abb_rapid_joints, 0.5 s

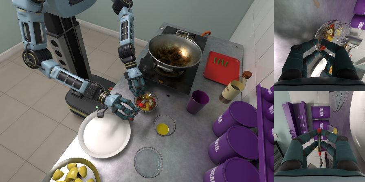R joints -2 25 -5 84 -119 -12 -34, 605 -373 99, 100 -9 0, 0 2 -100, 4, tips 19 -10 131, 19 10 130, -19 11 130, -19 -10 131. L joints 58 -19 -88 40 -151 35 52, 568 -223 49, 57 -45 -69, 62 -31 72, 1, tips 19 7 131, 19 -10 131, -19 -8 130, -19 10 131. Torso joints 739. Camera 725 -671 668, -22 58 -79, 90 43 6
T_ROB_R: MoveAbsJ [-2.4,24.9,-4.7,84.3,-119.2,-12.0,-34.4], vmax, fine, tool0;
T_ROB_R: g_MoveTo 4.0;
T_ROB_R: Set_thumb [18.6,-10.4,130.6];
T_ROB_R: Set_index [18.6,9.8,130.5];
T_ROB_R: Set_middle [-18.6,10.8,130.3];
T_ROB_R: Set_ring [-18.6,-10.0,130.9];
T_ROB_L: MoveAbsJ [57.7,-18.6,-88.3,40.0,-151.0,34.6,51.6], vmax, fine, tool0;
T_ROB_L: g_MoveTo 0.8;
T_ROB_L: Set_thumb [18.7,7.0,130.7];
T_ROB_L: Set_index [18.6,-10.0,130.9];
T_ROB_L: Set_middle [-18.6,-7.5,130.4];
T_ROB_L: Set_ring [-18.6,10.0,130.9];
Set_torso [739.1];

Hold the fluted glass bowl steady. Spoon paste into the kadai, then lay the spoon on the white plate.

T_ROB_R: g_MoveTo 0.0;
T_ROB_R: Set_thumb [18.6,6.5,122.8];
T_ROB_R: Set_index [19.6,-17.2,114.5];
T_ROB_R: Set_middle [-17.6,-18.2,112.2];
T_ROB_R: Set_ring [-17.6,14.9,117.0];
T_ROB_L: MoveAbsJ [57.7,-18.5,-88.4,40.2,-151.4,34.6,52.0], vmax, fine, tool0;
T_ROB_L: g_MoveTo 0.0;
T_ROB_L: Set_thumb [18.5,-2.4,126.7];
T_ROB_L: Set_index [17.6,3.8,124.9];
T_ROB_L: Set_middle [-18.6,5.6,124.3];
T_ROB_L: Set_ring [-19.6,-4.9,124.0];
